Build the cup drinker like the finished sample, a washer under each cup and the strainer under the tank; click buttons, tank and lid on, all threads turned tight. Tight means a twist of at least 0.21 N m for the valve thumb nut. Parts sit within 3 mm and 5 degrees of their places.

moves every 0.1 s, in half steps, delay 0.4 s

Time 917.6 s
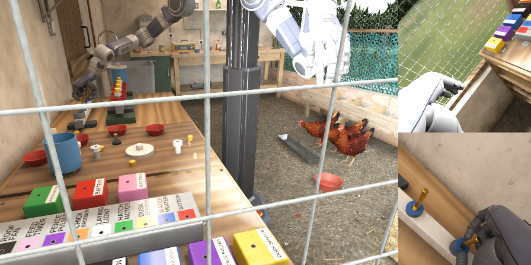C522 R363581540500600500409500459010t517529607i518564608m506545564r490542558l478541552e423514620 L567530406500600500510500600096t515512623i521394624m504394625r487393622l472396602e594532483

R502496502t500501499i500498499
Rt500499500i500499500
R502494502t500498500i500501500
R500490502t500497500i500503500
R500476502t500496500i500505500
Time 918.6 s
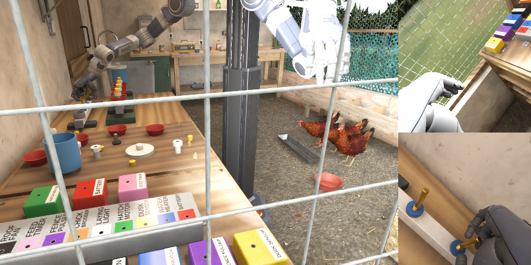C522 R363575540500600500409500459019t517523607i517570608m506544567r490541559l478540553e422512621 L567530406500600500510500600096t515512623i521394624m504394625r487393622l472396602e594532483

R502476502r500500502
R500492502r500500502
Rm500500501r500500502l500500502
hold
Rr500501501
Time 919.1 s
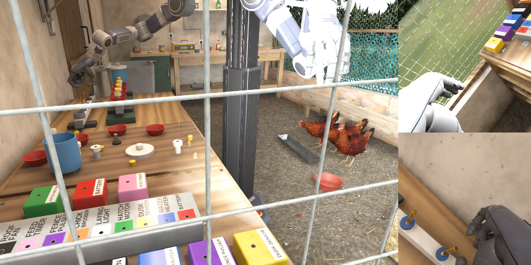C522 R363563540500600500409500459021t516522607i517572607m506543573r490539563l479540557e420505623 L567530406500600500510500600096t515512623i521394624m504394625r487393622l472396602e594532483

Rt501501499r500501501l500499501
Rt501500501i500501503m500500501
Rt501495508i500508510m499501511
Rt502483516i501520516m499513533
Rt500473515i505528513m499544547
Rt500473507i505521506m501557536
Rt498483500i504508500m501545515
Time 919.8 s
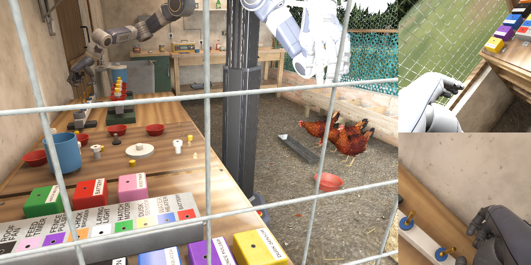C522 R363563540500600500409500459023t517521609i516575612m506543578r490540566l478539559e420505623 L567530406500600500510500600096t515512623i521394624m504394625r487393622l472396602e594532483

Rt498492499i503503499m501524501
hold
Rt499499500
R502498500t499508502i501499500m500497500
R506490487500498500500t499511501i501497500m500489500
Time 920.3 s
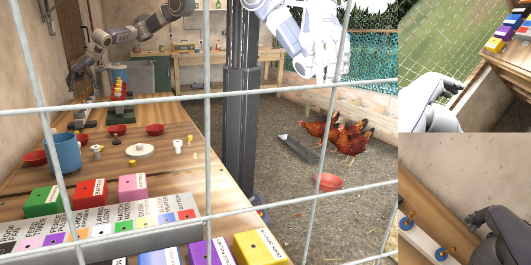C522 R363563540500600500409500459096t516489623i522601626m506602626r490540566l478539559e420505623 L567530406500600500510500600096t515512623i521394624m504394625r487393622l472396602e594532483

R512484467500494500500t500508501i501498500
R523486440500492500500t500504500i500502499m500495500e474494463
R530492415500490500500i500504498m500498500e466496444
R536500395500486500500t500501500i500504498e464502425
R539508386500486500500t500502500i500508498e466506412
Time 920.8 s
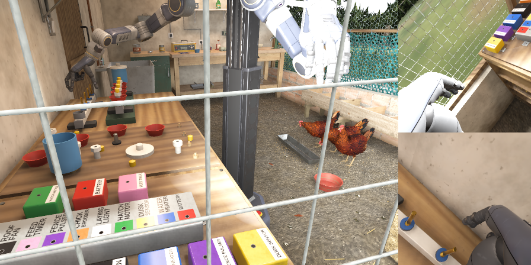C522 R364561538500600500409500458086t515497625i523596627m506598625r490540566l478539559e418505621 L567530406500600500510500600096t515512623i521394624m504394625r487393622l472396602e594532483

R540512384500486502500t500506501i500505499m500497500r500500498l501500498e473508404
R540514384500484502500t500500499i501503498m501500500r499500500l501500500e479506401
R542516384500484500500t500498500m500501500r500500501e486504398
R542518384498486500500i500498499r500500501l500500501e494504395
R540520384498486500500i500496500e502502394
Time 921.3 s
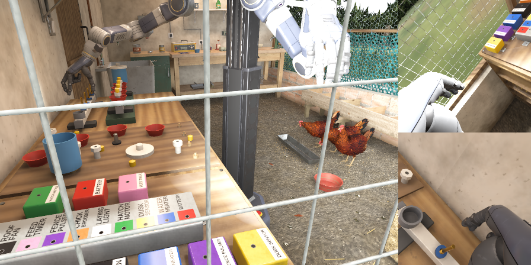C522 R372562511500600500415500448082t515499625i523599627m506595625r490540566l478539559e409505600 L567530406500600500510500600096t515512623i521394624m504394625r487393622l472396602e594532483

R539522386500484502500e513502391
R539524386500484502500e523502390
R539528388498486500500e533502391
R534530401498486500500e538500400
R528530417498488502500
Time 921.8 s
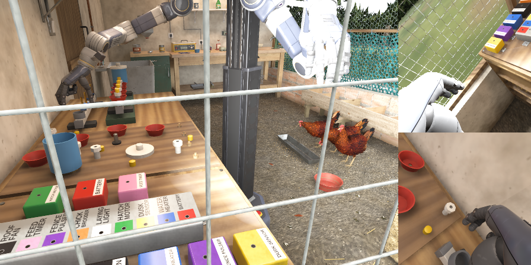C522 R383567478500600500423501436082t515498625i524596626m506595625r490540566l479539559e409506571 L567530406500600500510500600096t515512623i521394624m504394625r487393622l472396602e594532483

R519528442498492502500
R512526467498494500500
R504516486
hold
hold
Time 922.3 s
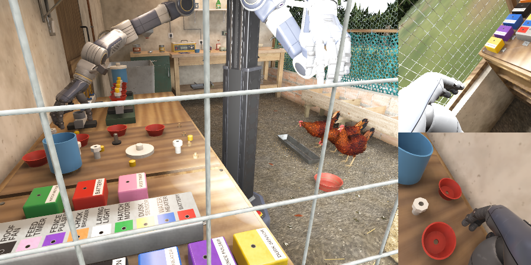C522 R393575451500600501432501427081t515498625i524595626m506595625r490540566l479539559e419506546 L568530405500600500510500600096t515512623i521394624m504394625r487393622l472396602e594532483

hold
hold
hold
R502512504
R502528504
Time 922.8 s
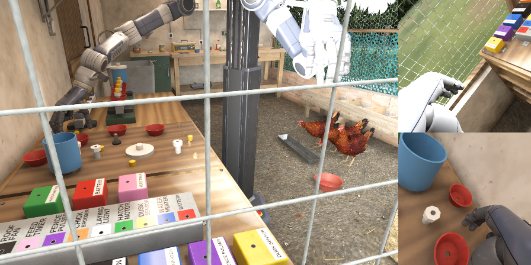C522 R393578447500600500433500426081t515498625i524595626m506595625r490540566l479539559e421507544 L567530406500600500510500600096t515512623i521394624m504394625r487393622l472396602e594532483

R502532504
R500526504500500502500t500503500i500497500m500496500
R502516504t500510500i500489500m500488500
R500506504t500510500i500489500
R500500504t500509500i500497500m500495500
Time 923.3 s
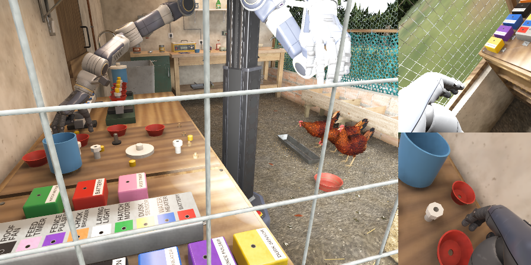C522 R394583448500600500433500426081t515498625i524595626m506595625r490540566l479539559e423509543 L567530405500600500510500600096t515512623i521394624m504394625r487393622l472396602e594532483

Rt500499500
Rt500503500i500499500m500498500r500500499l500500499
Rt500507500i499495500m500495499r500500497l501500497
R500496504t500511500i499494500m500494499
R499478510t500510500r500500497l501501497
R494456521t500511500i500494500m500493500r500500497l501500497
R484442549500502500500r500500497l500500498e453480555
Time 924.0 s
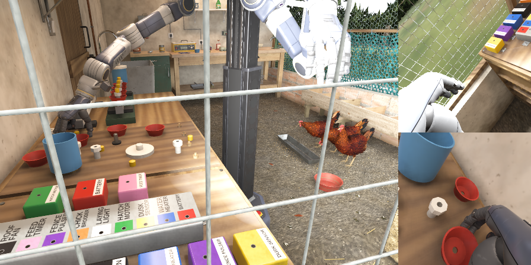C522 R394586448500600500433500425065t515506625i524586626m506586625r490540566l479539559e424510542 L567530405500600500510500600096t515512623i521394624m504394625r487393622l472396602e594532483

R475438578500504500500m500493499r500500497l500500498e444480582
R468442603500504498500t501510499i500494499m500494499r500501497l500500498e448488603
R465446615500504498500e459492614
R462450620500504498500r500501498l500501498e469490615
R462454622500504498500e481490615
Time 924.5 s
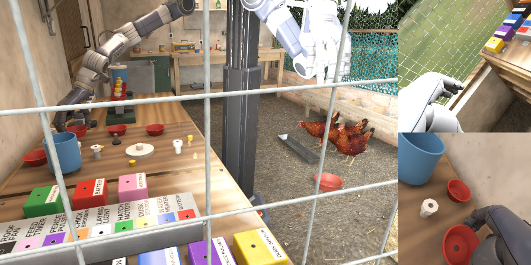C522 R391576455499600500432499426059t515509625i524584626m506582625r490540561l479539554e414507555 L568530405500600500510500600096t515512623i521394624m504394625r487393622l472396602e594532483

R459460624502504500500e491488614
R459464626502504500500t500510500r499501499l500501499e501486611
R459468626500504498500e511486610
R459472626500506498500e520484605
R459478626t500509500r500501499l500501500e529486600
